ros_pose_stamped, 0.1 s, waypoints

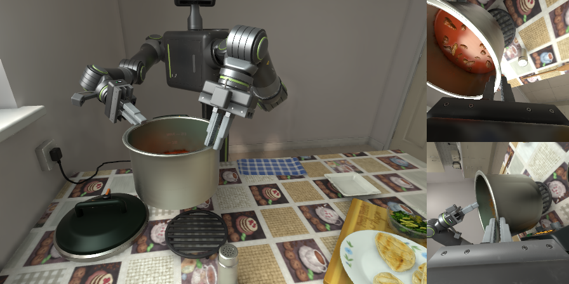R 635 302 1067, -1 90 -44, 3 -44 -90, 8. L 622 534 1067, 35 -13 -93, -8 98 -16, 12. Camera 995 812 1281, -73 -54 -42, -60 80 0
right_pose: {position: {x: 0.6353, y: 0.3023, z: 1.0666}, orientation: {x: -0.849, y: -0.016, z: -0.001, w: 0.529}}
right_gripper: {position: 0.0085}
left_pose: {position: {x: 0.6216, y: 0.5345, z: 1.0667}, orientation: {x: -0.053, y: 0.980, z: -0.074, w: 0.177}}
left_gripper: {position: 0.0119}

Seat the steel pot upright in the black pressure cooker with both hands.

right_pose: {position: {x: 0.6347, y: 0.3021, z: 1.0775}, orientation: {x: -0.848, y: -0.013, z: -0.001, w: 0.530}}
right_gripper: {position: 0.0001}
left_pose: {position: {x: 0.6201, y: 0.5334, z: 1.0789}, orientation: {x: -0.050, y: 0.979, z: -0.077, w: 0.180}}
left_gripper: {position: 0.0000}
